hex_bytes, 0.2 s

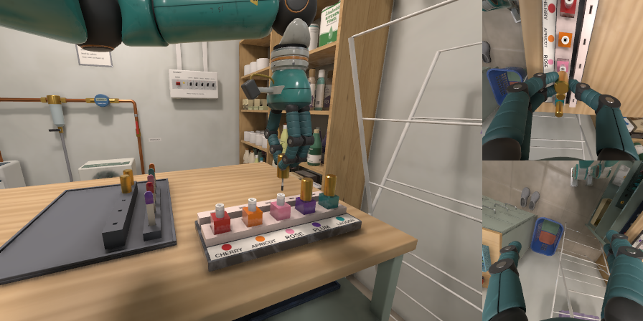R 347 -138 -130, 0 100 0, -70 0 71, 126, tips 0 -75 146, 12 74 147, -12 74 147. L 77 88 360, 0 100 0, -40 0 92, 13, tips 0 16 145, 12 -14 147, -12 -13 146. Base. Head 45 14. Camera 239, 0 25 97, 100 0 0

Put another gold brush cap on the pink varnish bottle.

80080080080080080000080080080080080080080080080080C8038677F481B7FDFF6800800800800800800800800800800800800800800
